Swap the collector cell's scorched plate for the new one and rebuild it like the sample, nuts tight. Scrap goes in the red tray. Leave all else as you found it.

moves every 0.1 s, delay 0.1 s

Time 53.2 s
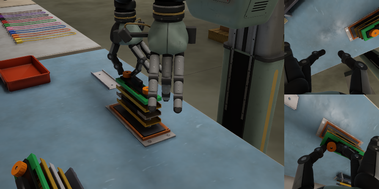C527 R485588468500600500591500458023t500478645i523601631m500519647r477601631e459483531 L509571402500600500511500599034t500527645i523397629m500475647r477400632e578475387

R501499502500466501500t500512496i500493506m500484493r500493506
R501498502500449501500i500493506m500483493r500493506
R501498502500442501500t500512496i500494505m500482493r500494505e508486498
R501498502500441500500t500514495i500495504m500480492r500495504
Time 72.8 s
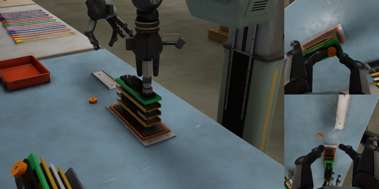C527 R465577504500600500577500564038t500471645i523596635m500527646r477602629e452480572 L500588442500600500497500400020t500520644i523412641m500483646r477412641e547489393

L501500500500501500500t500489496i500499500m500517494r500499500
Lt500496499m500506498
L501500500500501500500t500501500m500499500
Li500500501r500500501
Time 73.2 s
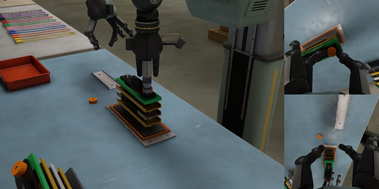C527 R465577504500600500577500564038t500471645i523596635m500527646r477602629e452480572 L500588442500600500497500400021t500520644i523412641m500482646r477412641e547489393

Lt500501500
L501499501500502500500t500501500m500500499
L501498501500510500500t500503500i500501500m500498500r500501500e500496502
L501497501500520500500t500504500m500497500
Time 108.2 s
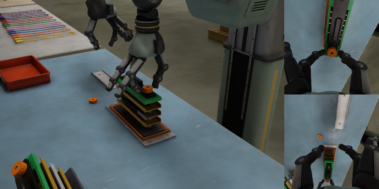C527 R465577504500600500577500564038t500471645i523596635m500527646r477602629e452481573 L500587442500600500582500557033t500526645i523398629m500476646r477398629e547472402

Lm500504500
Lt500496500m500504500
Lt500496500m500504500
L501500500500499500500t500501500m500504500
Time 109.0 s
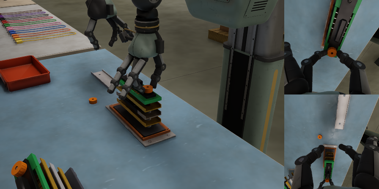C527 R465577504500600500577500564038t500471645i523596635m500527646r477603629e452481573 L500587442500600500570500572021t500521645i523398630m500482646r477398630e547473401

L501499500500443501500i500506505r500506505e500508495
L501499501501442501500t500484494i500506505r500506505
L501499501500442500500i500507505r500506505
L501499501500442500500i500507505r500507505e499507496
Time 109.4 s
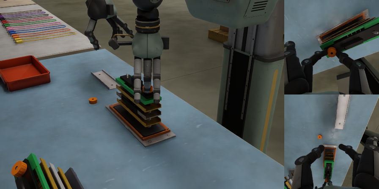C527 R465577504500600500577500564038t500471645i523596635m500527646r477602629e452481573 L500587442500600500494500600019t500520644i523405636m500483646r477404635e547476399

L501499501500441500500i500507504m500523490
L501499501500442501500i500507504
L501499501500443501500i500507504r500504502e500507496
L502499501500442500500i500507504r500505503
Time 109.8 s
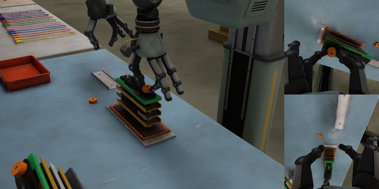C527 R465577504500600500577500564038t500471645i523596635m500527646r477602629e452481573 L500587442500600500419500558019t500520644i523414641m500483646r477411640e547480397

L501499501500442500500
L500500501501442500500r500505502e499508496
L501499501501442501500
L501499501500443501500
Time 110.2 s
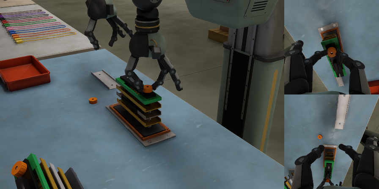C527 R465577504500600500577500564038t500471645i523596635m500527646r477603629e452481573 L500587442500600500403500475019t500520644i523420644m500483646r477417643e547483395

L501499501500441500500r500504502e498507498
L500498501500441500500
L500498501500443500500
L501498500500446500500e499506498
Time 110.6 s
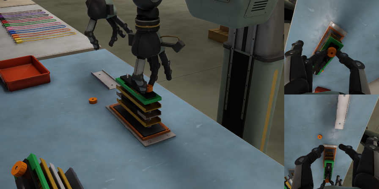C527 R465577504500600500577500564038t500471645i523596635m500527646r477603629e452480573 L500587443500600500457500410019t500520645i523420645m500483646r477421645e547486394

L501499500500466500500
L501499501500487500500
hold
hold
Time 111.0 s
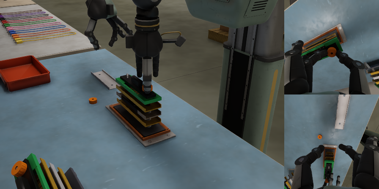C527 R465577504500600500577500564038t500471645i523596635m500527646r477602629e452480573 L500587443500600500498500400019t500520644i523420645m500483646r477422645e547488393

Rt500501500i500507494m500499500 L501489500
Rt500505500m500496500 L501479499500501500500e507482504
L500476493500505500500e512475505
Rt500501500m500499500 L499479484500511500500e515481501
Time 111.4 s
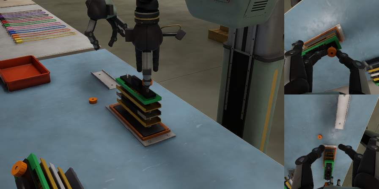C527 R465577504500600500577500564034t500473645i523600632m500525646r477603629e452481573 L500581442500600500496500400019t500520644i523420645m500483646r477422645e549484394

Rt500504499i500501499m500493498r500498502 L496487470500519500500e518492494
Rt500501500i500502498m500499500r500500501 L494495458500526500500e518499491
Rt500503499i500501499m500496499 L494499450500530500500e518501491
R502499498t500509498i500499500m500489497r500496503 L493500448500532500500
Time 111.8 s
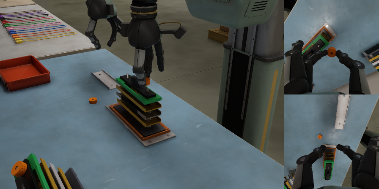C527 R465577504500600500577500564027t500476644i523600631m500521646r477603629e452481573 L497577427500600500465500406019t500520644i523420645m500483646r477422645e557479392

R507499492500501500500t500501500i500502498m500500501r500500499 L493504451499532500500
R512499483500502500500t500505499i500501499m500494499r500500499 L494510456499529500500
R518500471500503500500t500496501i500504496m500506502r500502498 L496523467499521500500
R523500461500504500500 L498537479499513500500
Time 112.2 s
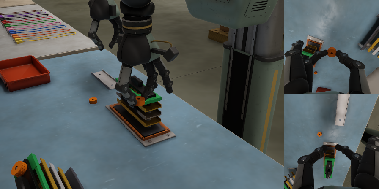C527 R468577498500600500578500562018t500480644i523598633m500516645r477597634e452480568 L494580407500600500429501430019t500520644i523420645m500483646r477422645e562481389

R526499457500505500500 L500546491499507500500e489531492
R528499456500505500500t500498501i500506494m500503501 L501550498e489534492
R528499456500505500500i500507494 L501551501500500501500e489536494
R527499457500505500500 L500547502e489536496
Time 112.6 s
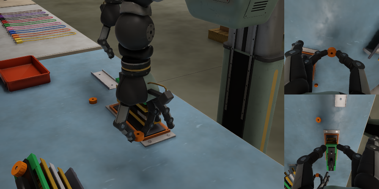C527 R479577479500600501583500556027t500477645i523598633m500521646r477596635e455480547 L494601403501600500423501437019t500520644i523420645m500483646r477422645e558492386

R527499457499504500500i500504496 L501538502e491529498
R525501459499504500500i500501499 L501527501
R520508469499504500500 L500516501
R514516479 L500509502
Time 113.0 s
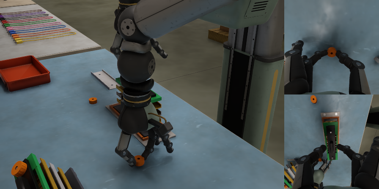C527 R490578460500600501586500551027t500476645i523603629m500522647r477596635e462481526 L494617402500600500423500436019t500520644i523420645m500483646r477422645e554504385

R506520491 L500503502
R502519499
R500511501
L501499501
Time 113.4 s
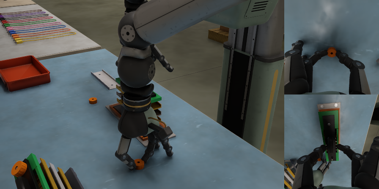C527 R493586456500600500587500550027t500476645i523603629m500522647r477596635e464486519 L493618403500600500423500436019t500520644i523420645m500483646r477422645e554506385

hold
R501499502
hold
hold
L500499502
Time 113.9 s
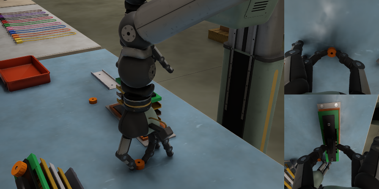C527 R493586456500600500587500550027t500476645i523603629m500522647r477596635e464487518 L494618403500600500423500436019t500520644i523420645m500483646r477422645e554506385

L499499503
hold
hold
hold
R500502501t500503500m500496500r500507494 Lt500492497m500512496
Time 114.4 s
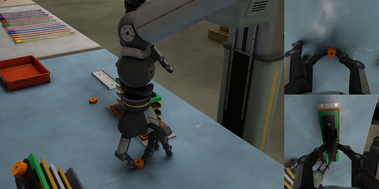C527 R493586456500600500587500550027t500476645i523603629m500522647r477596635e464487519 L493618403500600500423500436019t500520644i523420645m500483646r477422645e553506385

R500505501t500505500m500495500e501501498 Lt500499500m500501500
R500504501t500505500m500495500 Lt500501500m500499500
R501501501500501500500t500505500m500495500 L501499501
Rt500505500m500495500 Lt500501500
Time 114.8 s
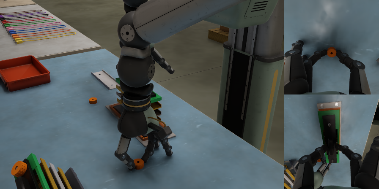C527 R493588455500600500587500550019t500481645i523603629m500517647r477600631e464487518 L493618403500600500423500436023t500521645i523420645m500481646r477422645e553506385

Rt500505500m500495500 Lt500501500m500499500
Rt500505500m500495500 Lt500505500i500499499m500495500r500498499
Rt500501500m500498500 Lt500508500i500488493m500491500r500487493
Rt500505498i500498502m500491496r500501499 Li500486492m500493500r500486492
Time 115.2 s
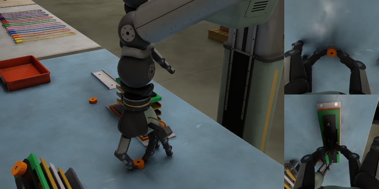C527 R493588455500600500587500549011t500485645i523603629m500513647r477601631e464487518 L493618403500600500423500436028t500524645i523420644m500478646r477421645e554506385

Rt500509496i500494505m500484493r500498502 Lt500504500i500485491m500496500r500486492
R500500502t500512494i500494505m500480490r500494505 Li500489492r500487491
R500498502i500494505m500482491r500493506 Li500494495r500490492
R501489502t500513495i500494505m500481491r500493506
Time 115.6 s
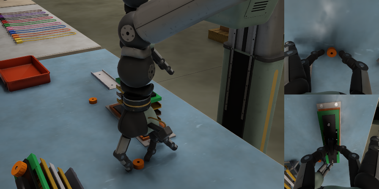C527 R493588456500600500587500549008t500486644i523598633m500512646r477597634e464487518 L493618403500600500423500436038t500529645i523403634m500473646r477403634e554506385

R500480501t500512495i500494505r500494504 L500497501i500496496r500496496
R496475501i500493505 L501488501
R489475502r500496502 L501478502r500496496
R475484502r500495503 L500465502
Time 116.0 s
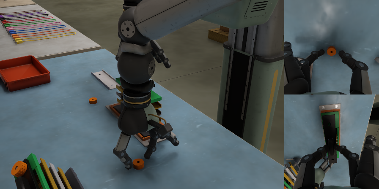C527 R491580455500600500587500549008t500486644i523591639m500512646r477590639e465483520 L493615403500600500423500436038t500529645i523399630m500473646r477402633e554505385

R461493502i500497502r500494503 L500454502
R450498502r500494503 L500448502e508473503
R446499503 L500447503r500494494e508472504
R446499503r500495502 L501450509e505474506
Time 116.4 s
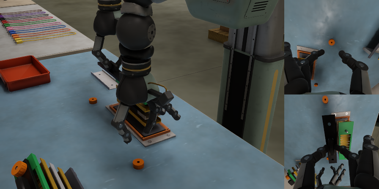C527 R473577456500600500587500549008t500486644i523587641m500512646r477583643e462481525 L493595403500600500423500437038t500529645i523398629m500473646r477402633e559496385

R447500502 L501456517500501500500
R447503502 L500467531500503500500r500496496
R447507503 L499479544500504499500e485478515
R454520503 L498491551500505499500e478481518
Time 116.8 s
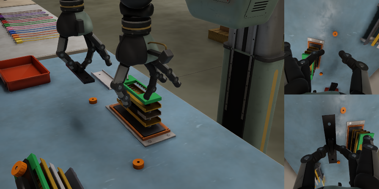C527 R450578456501600500587499549008t500486644i523587641m500512646r477579644e460483528 L493579413499600500421500439038t500529645i523398629m500473646r477401632e561486387

R463533503 L499498553500505500500e476490517
R479544502 L499502553500505500500
R491550501 L500501553500505500500r500496496
R498552501e498531488 L500501552501505500500
